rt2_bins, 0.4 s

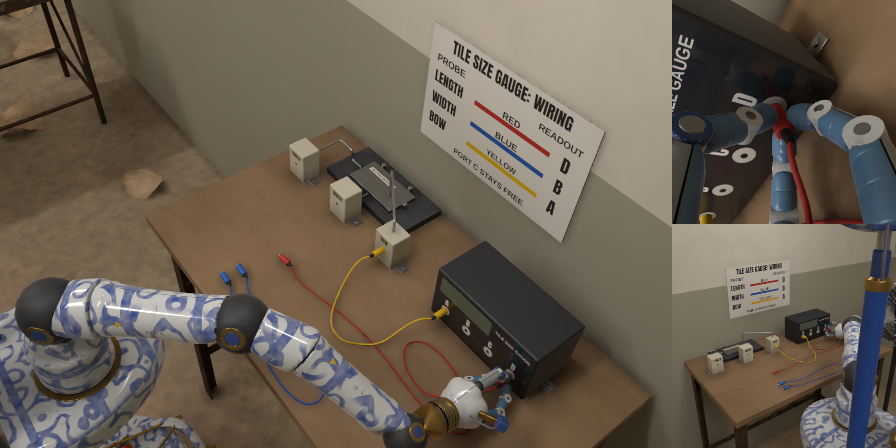R 670 -506 45, 96 -3 -29, -29 2 -96, 8, tips 0 -14 144, 10 5 145, -9 6 144. Base. Camera 25 -820 1166, 42 53 -73, 80 -61 1

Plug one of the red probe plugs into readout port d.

0 124 129 128 128 128 128 255 128 128 128 128 128 128 128 128 128 128 128 128
